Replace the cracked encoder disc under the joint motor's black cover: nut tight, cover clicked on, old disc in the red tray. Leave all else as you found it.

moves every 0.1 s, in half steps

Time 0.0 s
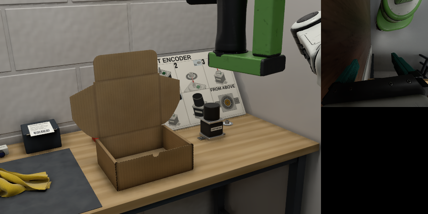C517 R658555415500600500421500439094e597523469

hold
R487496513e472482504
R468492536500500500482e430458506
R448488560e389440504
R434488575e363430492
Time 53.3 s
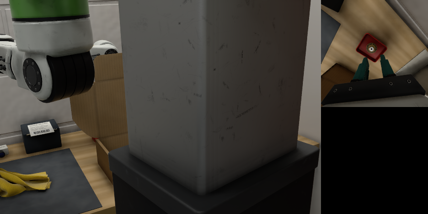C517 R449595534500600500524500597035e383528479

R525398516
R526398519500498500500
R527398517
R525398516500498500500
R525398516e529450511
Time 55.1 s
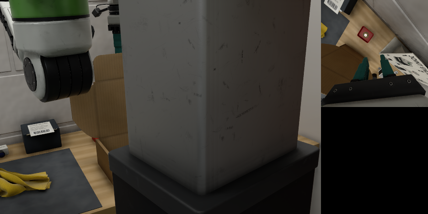C517 R462543543500600500521500598035e399498485

hold
hold
B499499500
B495496500
B490491500
B485486500
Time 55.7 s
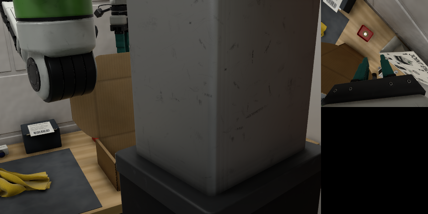C517 R465543542500600500521500598035e402498485

B480482499
B475479499
B471475500
B467471500
B464468499
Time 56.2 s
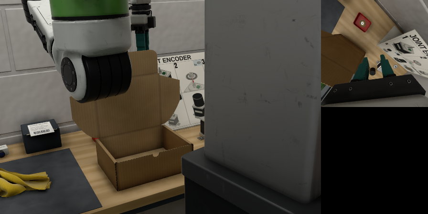C517 R484543539500600500521500598035e421498481

B461466499
B459464499
B459463499
B458463499
B458463499
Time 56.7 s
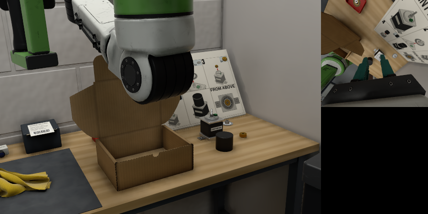C517 R514543533500600500522500598035e451498476

B459464499
B461465499
B464467499
B467470500
R500500500500498500500 B470474500
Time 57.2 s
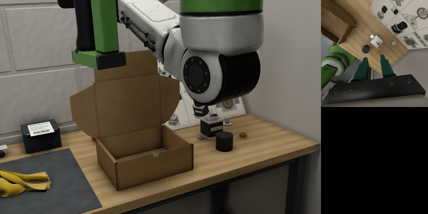C517 R542543528500600500522500598035e479498471

B474478499
B478481499
B483485500
B489490500
B495495500
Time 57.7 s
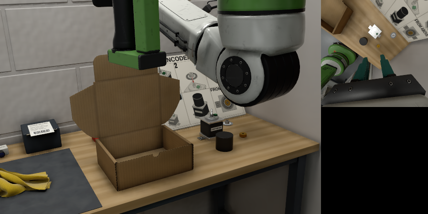C517 R556543525500600500521500598035e493498468

hold
hold
R500498500
hold
hold
R501502503
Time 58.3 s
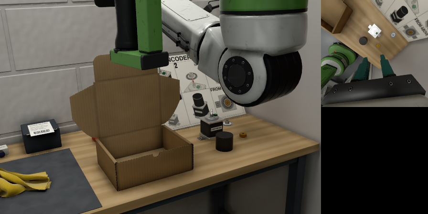C517 R557543525500600500521500598035e494498468

R501522513500498500500
R505546527500496500500
R505570541500494500500
R506582551500492500500
R506590554500492500500
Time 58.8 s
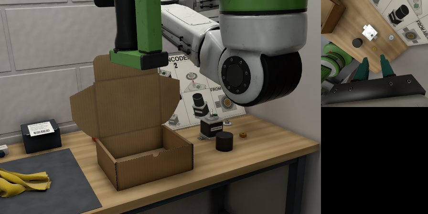C517 R558558535500600500516500599035e497505472

R506590554500492500500
R506590554502492501500
R508588555502494501500
R508588555502494501500
R505590555500492500500
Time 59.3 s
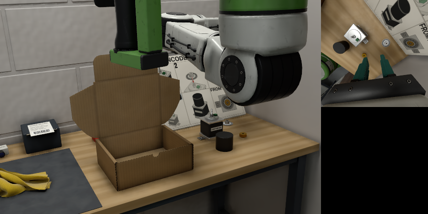C517 R560582549500600499510501599035e507519480

R505590555501492498500
R505590555503492499500
R508588552502492501500
R506586546502492501500
R504572531
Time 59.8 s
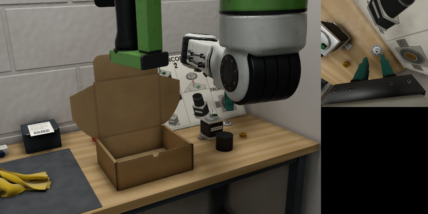C517 R561605562500600499503501600035e524534485

R500556514
R500530504503498499500
R501510503
hold
hold
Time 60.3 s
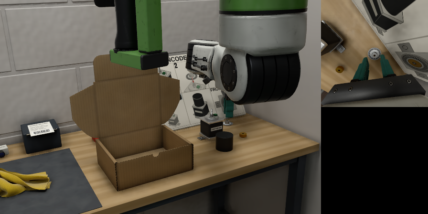C517 R561611563500600500502500600035e527538485

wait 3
R503498499
hold
hold
R500498500
hold
hold
R498520499
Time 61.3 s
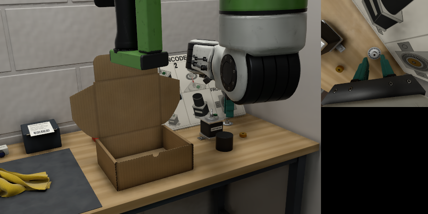C517 R562611563500600500502500600035e527538485

R497540501
R498542499
R498530499500500500474
R500516500
R502508501
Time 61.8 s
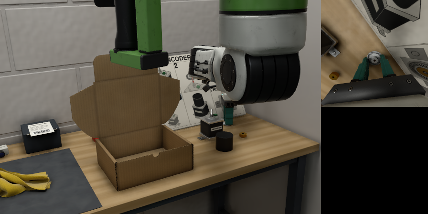C517 R561619563500600500502500600031e529543485

R500502500
hold
hold
hold
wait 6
R498476496
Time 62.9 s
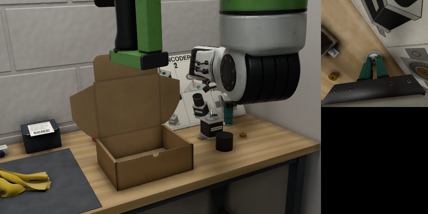C517 R561619563500600500502500600016e530543485

R496450491
R490428475500498500500
R483422456e415458485
R474420444
R473422438498498499500
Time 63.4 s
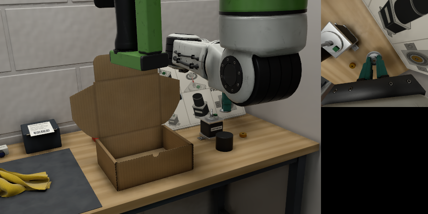C517 R557600554500600501501499600016e512533482

R472424435497496501500
R470432431
R467446428498498499500
R466464429498498499500
R475488446
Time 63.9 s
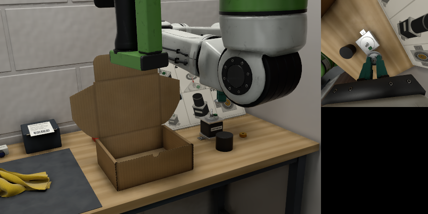C517 R549587536500600501499499600016e492522473

R484508466498498499500
R493512484
R499506494
hold
hold
hold
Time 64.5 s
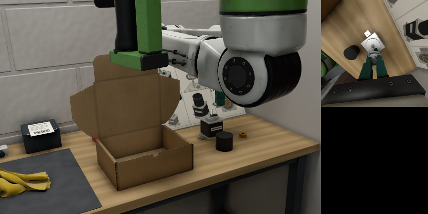C517 R547588533500600500498500600016e488523470

R484500499
R471502498
R468504499
R475508498
R486510500
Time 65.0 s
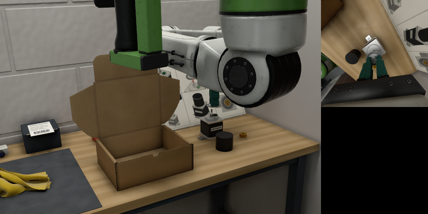C517 R542590533500600500498500600016e485523468

R496510500
R500510500
R500510500
R500510500
R501512498
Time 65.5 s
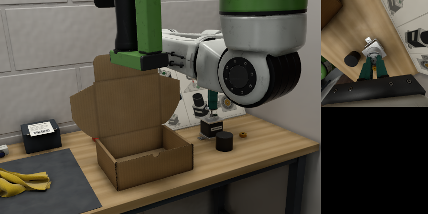C517 R541592533500600500498500600016e485525468

R501516498
R500520500
R500518500
R500514500
hold
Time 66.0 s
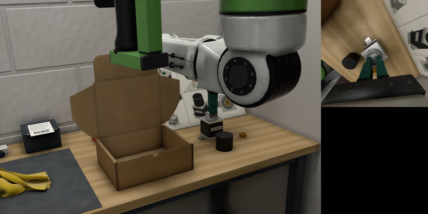C517 R541597533500600500498500600016e485527468

R500502500
hold
hold
R500500500500500500522
hold
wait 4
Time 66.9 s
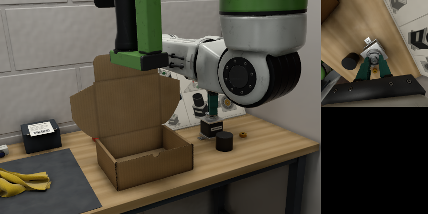C517 R541597533500600500498500600031e485528468

hold
hold
R501486498
R503462499
R518456497500506500500
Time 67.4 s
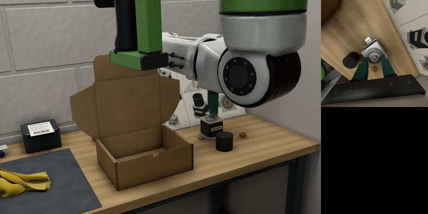C517 R541594533500600500498500600038e485526468

R549470493500518500500
R577500487499528502500
R589532485500534500500
R588558487500536500500
R580574489500536500500
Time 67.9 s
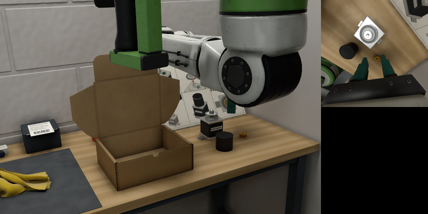C517 R559597530500600500522500597038e495527474

R562574492500530500500
R534568495500520500500
R514546497503510499500
R503520499503504499500
hold
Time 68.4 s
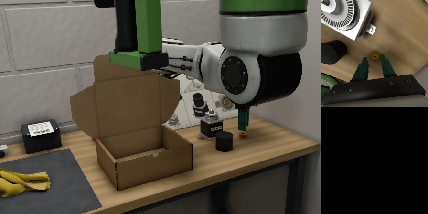C517 R568611529500600500538500592038e501535478

R500498500
hold
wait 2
R502520501
R502542501
R502544501
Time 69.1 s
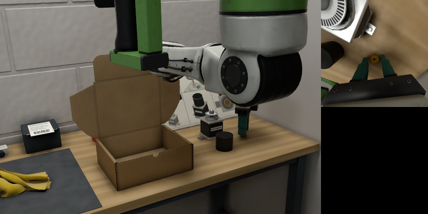C517 R568616529500600500538500592038e502538478

R500532500500500500477
R500518500
hold
hold
hold
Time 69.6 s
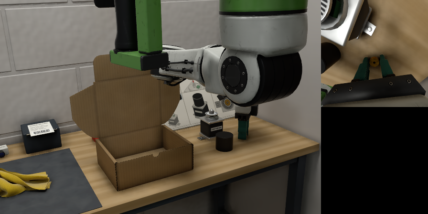C517 R568620529500600500538500592028e502540478

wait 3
R500500500
R500500500500500500490
hold
hold
R498476499500496500500
R493450500500490500500
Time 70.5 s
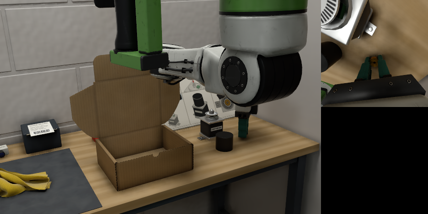C517 R568617529500600500536500593023e502540478

R475426503500482500500
R459418505498474499500
R445414508498468499500
R441418508500466500500e461462480
R433426510499468502500
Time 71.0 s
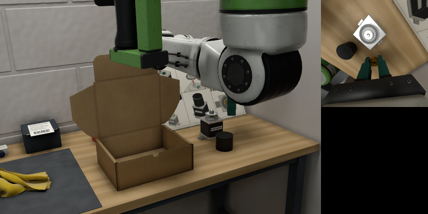C517 R556596531500600500511500599023e493528474

R427438511499468502500
R427458511500472500500
R436478507500476500500
R459504505500484500500
R482522503500492500500
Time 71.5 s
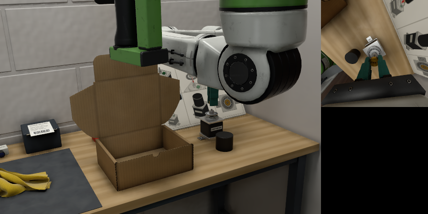C517 R541590533500600500490500600023e485524468

R494518501
R498506499
hold
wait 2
R502500501
R502502501
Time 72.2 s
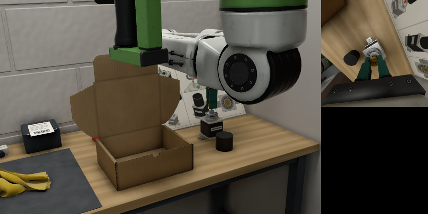C517 R540592533500600500490500600023e484525468

R503506499
R501508498
R500508500
R500510500500508500500
R500506500500546500500
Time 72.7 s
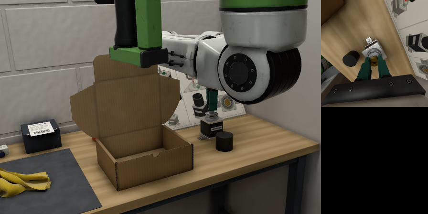C517 R540594533500600500492500600023e484526468

R500504500500588500500
R500504500500610500500
R500504500500616500500
R500504500500616500500
R500504500500616500500
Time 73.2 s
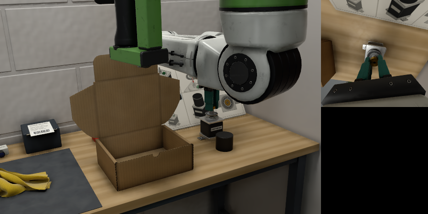C517 R540594533500600500575500567023e484526468

R502504501500616500500
R502504501500616500500
R502504501500616500500
R502504501500616500500
R502502501500616500500e500508500
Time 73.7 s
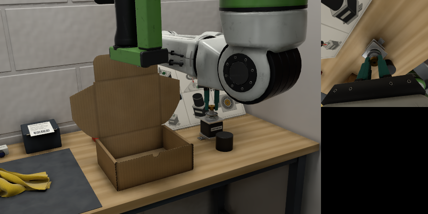C517 R540594533500600500595500469023e484526468

R502502501500616500500
R502502501500616500500
R502502501500616500500
R502502501500618500500
R502502501500618500500
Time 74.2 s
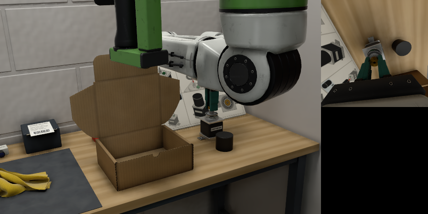C517 R540594533500600500521500402023e484526468

R502502501500616500500
R502500501500616500500
R502500501500616500500
R502498501500616500500
R502498501500616500500
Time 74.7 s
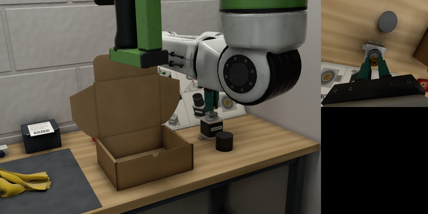C517 R540594533500600500426500433023e484526468

R502496501500616500500
R502496501500616500500
R502494501500616500500
R502494501500616500500
R502494501500608500500
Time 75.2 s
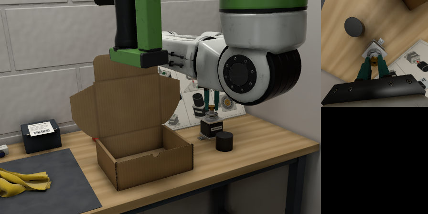C517 R540594533500600500405500531023e485526468

R502492501500568500500
R502492501500526500500
hold
hold
R502494501500498500510
R502494501500496500500
